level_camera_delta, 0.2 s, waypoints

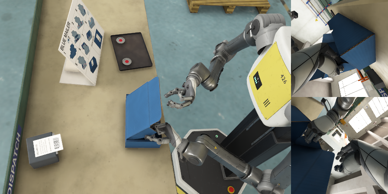R 200 871 552, -92 -18 -34, 34 0 -94, 18, tips 16 33 135, 26 68 136, 7 68 135, -11 43 71. L 125 1021 457, -100 -1 -10, 10 4 -99, 0, tips 17 -41 133, 24 -54 135, 6 -55 133, -11 -47 60. Base. Camera 1141, 10 84 54, 99 -11 0

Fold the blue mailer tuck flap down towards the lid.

R498500501t500499500i500500500m500499499r500501499 L499503501499500499500t492467484i496519491m500504499r500500501 B500500500
